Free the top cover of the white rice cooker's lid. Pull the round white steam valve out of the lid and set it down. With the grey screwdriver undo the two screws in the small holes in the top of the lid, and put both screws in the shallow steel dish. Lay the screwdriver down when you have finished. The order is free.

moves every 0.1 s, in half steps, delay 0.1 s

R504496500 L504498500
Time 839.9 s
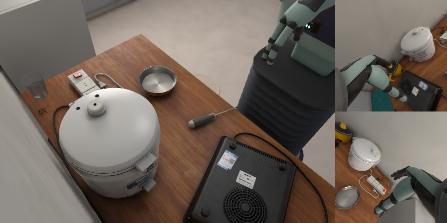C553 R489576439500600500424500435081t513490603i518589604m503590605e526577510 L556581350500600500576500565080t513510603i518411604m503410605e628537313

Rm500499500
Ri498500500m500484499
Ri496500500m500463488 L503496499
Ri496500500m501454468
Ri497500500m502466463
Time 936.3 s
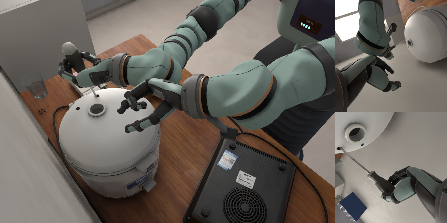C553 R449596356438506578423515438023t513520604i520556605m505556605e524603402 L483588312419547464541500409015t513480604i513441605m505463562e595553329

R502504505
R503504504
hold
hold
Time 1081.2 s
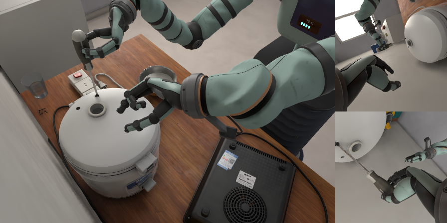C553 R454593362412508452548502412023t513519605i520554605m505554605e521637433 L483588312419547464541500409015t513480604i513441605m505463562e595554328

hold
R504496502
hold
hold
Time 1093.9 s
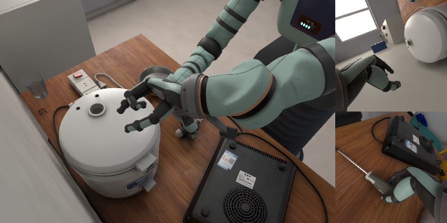C553 R517690371491595529556529422027t512516605i520556605m506556606e539655438 L483588312419547464541500409015t513480604i513441605m505463562e595554328

R502494501t500495500i500507500m500508500
R502488501t501491500i500512500m500513500
R502476501t501494500
R502464501
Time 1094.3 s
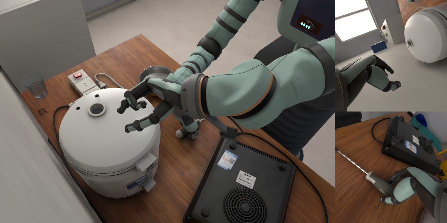C553 R517689371491595529556529422039t512512605i520563606m506564606e539655438 L483588312419547464541500409015t513480604i513441605m505463562e595554328

R502452501
R502448501i500501500
R502466501
hold
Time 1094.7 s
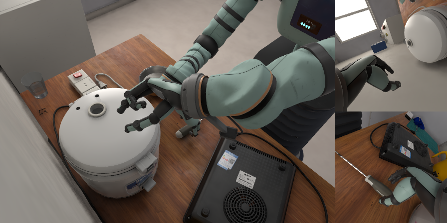C553 R517680371490595529556529422048t513509605i520569606m506570606e535652438 L483588312419547464541500409015t513480604i513441605m505463562e595554328

hold
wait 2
Rt500498500i499503500m499496498
Rt500493500i497510500m499484490
Rt500486500i495516500m499473477
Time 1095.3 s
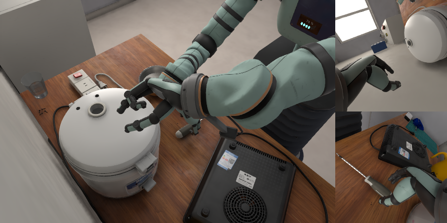C553 R517679371491595529556529422049t513508605i520570606m505569605e534652438 L483588312419547464541500409015t513480604i513441605m505463562e595554328

Rt500484498i494515498m500473467
Rt500488498i498509498m499484470
Ri498503499m500494483
Ri498503499m501499492
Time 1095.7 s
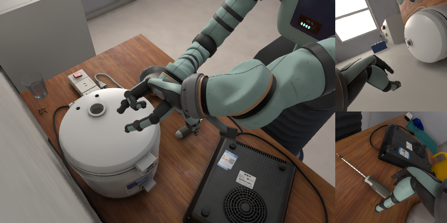C553 R517679371491595529556529422058t513492604i514586605m504538571e534652438 L483588312419547464541500409015t513480604i513441605m505463562e595554328

Rm501500496
R505496503t500507501i499497501
R520498514494498499500t500513501i500491501
R538500527488498501500t500515501i500488501e533530534
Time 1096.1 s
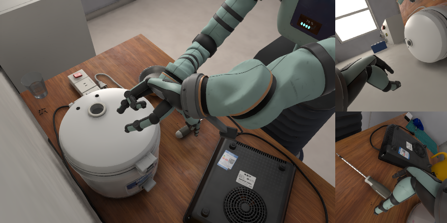C553 R517679371491595529556529422059t513491604i513588604m505537563e534652438 L483588312419547464541500409015t513480604i513441605m505463562e595554328

R557504543484500501500t500512500i500488500e553542552
R571506554479500501500t500512500i500489500e566548570
R579506558476500499500t500514500i500488500e580546574
R579508556476498499500t500512500i500488500e590538572
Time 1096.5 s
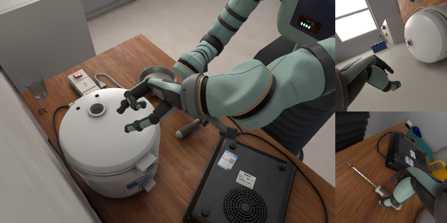C553 R529680380489598517556520420034t513508605i513572605m505537563e545660450 L483588312419547464541500409015t513480604i513441605m505463562e595554328

R579508556478498500500t500500499i500499500e599528570
R576508554479500501500t500505499i500494499m500500499e592516576
R562508546482500500500t500502500i500495500m500499500e566502574
R546504533487498498500i500495500
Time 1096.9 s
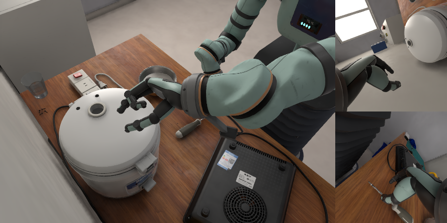C553 R546682392488599498556505418021t513516604i513564605m505537562e567667468 L483588312419547464541500409015t513480604i513441605m505463562e595554328

R527502518494498499500t500502500i500497500
R509500504498500499500t501510498i501491498m500500498
Rt500501500i500498500m500501500
Ri500502501
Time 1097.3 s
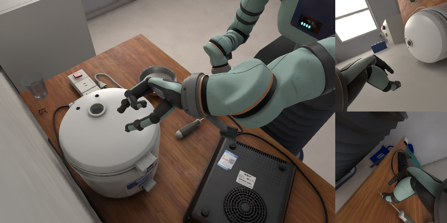C553 R552683396488599492557500418012t513522604i513557605m505536562e574666475 L483588312419547464541500409015t513480604i513441605m505463562e595554328

Rm500500501
hold
R502498501t500502501i500497500
R499506502t500503500i500495499
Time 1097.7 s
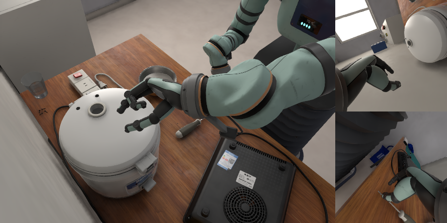C553 R552683396489599492557500418014t513521604i513558606m505537562e574666475 L483588312419547464541500409015t513480604i513441605m505463562e595554328

R496516503t501509498i501490497m500500498
R496524503t500501500i499500500m500501500
R496530503m500500501
R498526504i499504501m500500501
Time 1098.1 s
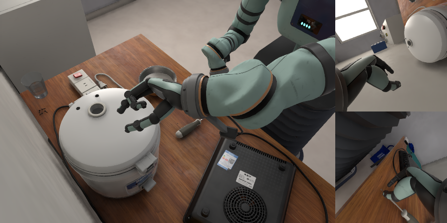C553 R551687396489599492557500418005t513526604i514551604m505537561e575666476 L483588312419547464541500409015t513480604i513441605m505463562e595554328

R499518502e513502495
R502508501
hold
hold
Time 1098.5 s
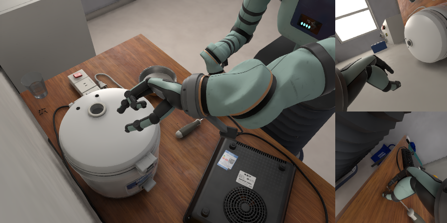C553 R550692397489599492557500418010t513523605i513555605m505537562e578667476 L483588312419547464541500409015t513480604i513441605m505463562e595554328

Rt500504500i500498500
Rt500506500i500496500
Rt500506500i500496500
Rt500505500i501495500
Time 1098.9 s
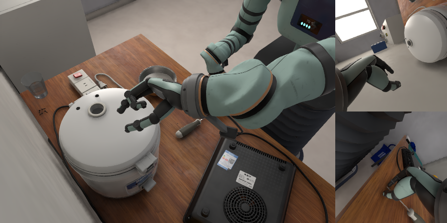C553 R550691397489599492557500418005t513527605i513553605m505537562e578667476 L483588312419547464541500409015t513480604i513441605m505463562e595554328

Rt500505500i501495500
Rt500505500i501495500
Rt500505500i500495500
Rt500505500i500495500
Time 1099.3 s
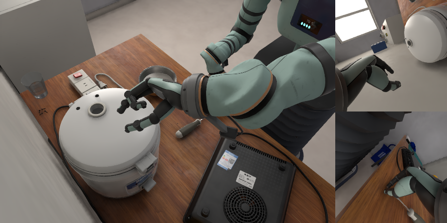C553 R550691397489599492557500418000t513533605i514547605m505537562e578667476 L483588312419547464541500409015t513480604i513441605m505463562e595554328

Rt500502500
Rt500507498i501494498m500500499
Rt501510496i502491496m500500497
hold
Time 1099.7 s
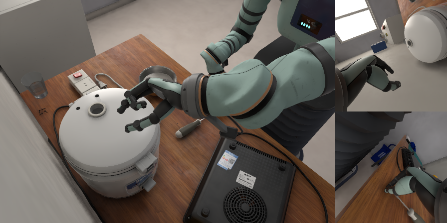C553 R550691397489599492557500418000t513536605i514543605m505537562e578667476 L483588312419547464541500409015t513480604i513441605m505463562e595554328

Rt501506498i501495498m500500497
Rt501507498i501493498m500500497
Rt501508497
Rt501509497i501491497m500500497
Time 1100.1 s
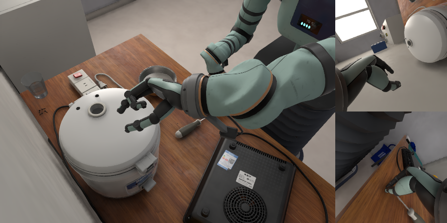C553 R550691397489599492557500418000t512537605i515545606m505537558e578667476 L483588312419547464541500409015t513480604i513441605m505463562e595554328

hold
Rm500500498
Rm500500498
hold
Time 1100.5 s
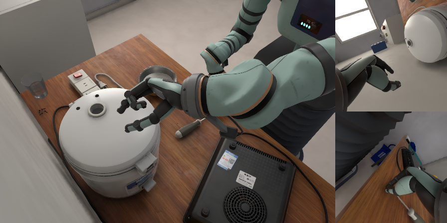C553 R550691397489599492557500418000t512537604i514544606m505537555e578667476 L483588312419547464541500409015t513480604i513441605m505463562e595554328

Rm500501498
hold
R504498502
R507496503
R513492506
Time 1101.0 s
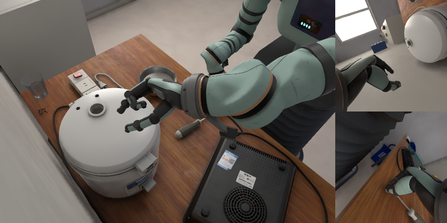C553 R551691397489599492557500418000t511537604i514544606m505538553e578667476 L483588312419547464541500409015t513480604i513441605m505463562e595554328

R515490510
R517486511
R517482511
R515476510
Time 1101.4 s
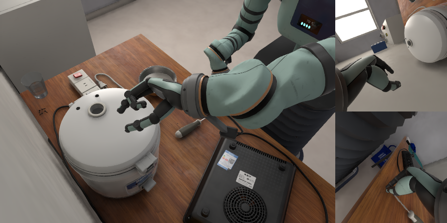C553 R554689399489599492557500418000t510538604i514543605m505538553e580666478 L483588312419547464541500409015t513480604i513441605m505463562e595554328

R514472509t504507498m500500501
R510482507
Re504500497
hold
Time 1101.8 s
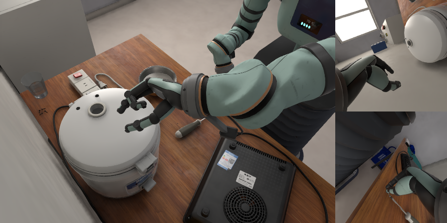C553 R556685401489599492557500418000t509537604i514543605m505538554e580665480 L483588312419547464541500409015t513480604i513441605m505463562e595554328

Rt504504499i500496499m500500501
Rt503503499i500497499m500499502
Rt503502499m500499503
R500496500t503501499i501498499m500499504
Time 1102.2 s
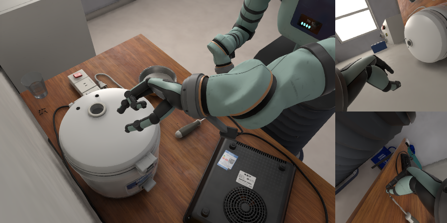C553 R556685401489599492557500418000t509536604i514543605m505537555e581666480 L483588312419547464541500409015t513480604i513441605m505463562e595554328

Rt503502499m500500504
R501498498t503501499i500501500m500500503
Ri500501500m500500503
Rt502503499
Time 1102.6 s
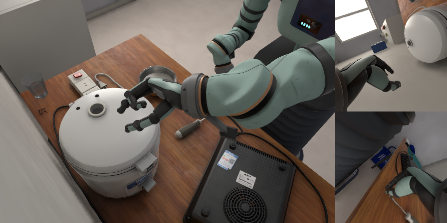C553 R556685400489599492557500418000t510534604i515542605m505537560e580666480 L483588312419547464541500409015t513480604i513441605m505463562e595554328

Rt502504499i501500500
hold
Rm500500499
hold
hold
hold
Rt502503499
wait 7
Ri500501500m500500499
hold
hold
hold
Rt502502499
Rt501502499m500500501
hold
R500498500
R494496490t502499500i500505501
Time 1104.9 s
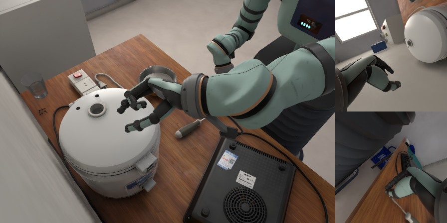C553 R556685400489599492557500418000t510534604i516541605m505536560e580666480 L483588312419547464541500409015t513480604i513441605m505463562e595554328

R483496481t501491500i499513502m500500501
R480502477t501486500i498519501m500500502
R482506478t501488500
R489502486i499509498e493504481
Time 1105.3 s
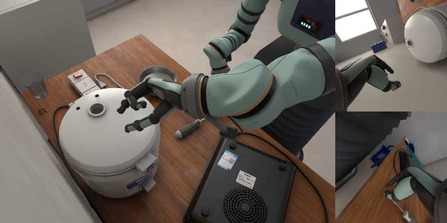C553 R552686396489599492557500418008t511524604i515553607m505536562e576666476 L483588312419547464541500409015t513480604i513441605m505463562e595554328

Rt501498500i499503499
hold
hold
Ri499499500
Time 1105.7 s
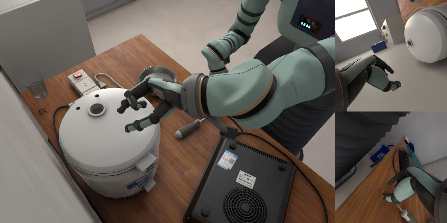C553 R551686395489599492557500418015t512520604i514559606m505536562e575667474 L483588312419547464541500409015t513480604i513441605m505463562e595554328

Rt500501501
hold
Rt501501500
R502500501t501502500i500497500
R504506500t501503499i500497499e496500503
R504514500t501507498i501493498m500500498e494498508
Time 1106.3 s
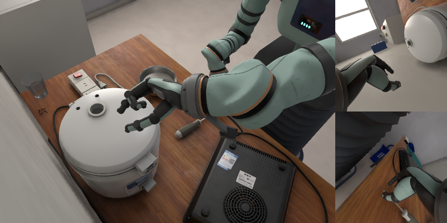C553 R551687395489599492557500418012t513522604i513557606m505536562e575667474 L483588312419547464541500409015t513480604i513441605m505463562e595554328

R502516501t500499500i500499500m500500501e493498510
R502512501t500502500i500497500m499500500e491496509
R502506501t500504499i500495499m500500498e493498505
Rt500506499
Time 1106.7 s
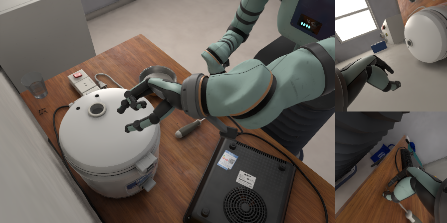C553 R551690395489599492557500418007t513525604i513553605m505536562e574666477 L483588312419547464541500409015t513480604i513441605m505463562e595554328

Rt500498501i500502501m500500501
Ri499506502
Rt500498501i500502501
Rt500504500i500496500
